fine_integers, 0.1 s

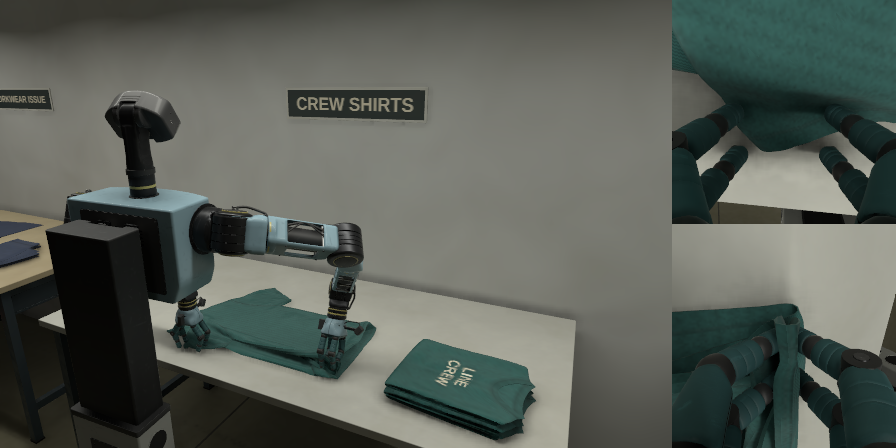R 347 -345 36, -42 0 -91, -91 4 42, 0, tips 18 -4 131, 19 9 132, -19 10 133, -19 -4 130. L 304 137 17, 0 0 -100, 8 -100 0, 57, tips 19 37 131, 19 -37 131, -19 -37 131, -19 37 131. Base. Camera -794 -880 865, 87 39 -30, 40 -92 -2
34654,-34462,3623,19416,-20179,-4297,0,1832,-383,13138,1857,907,13228,-1857,981,13292,-1857,-415,13032,30405,13689,1738,-31357,-1299,-19,5711,1868,3665,13097,1857,-3666,13120,-1857,-3669,13118,-1857,3659,13114,0,0,0

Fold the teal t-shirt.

34667,-34455,3618,19410,-20177,-4307,0,1849,2447,11204,1857,-3196,10075,-1857,-3207,10074,-1857,3132,10255,30394,13688,1166,-31359,-1306,-35,5735,1867,3668,13098,1857,-3704,13122,-1857,-3707,13119,-1857,3698,13115,8,-1,-1
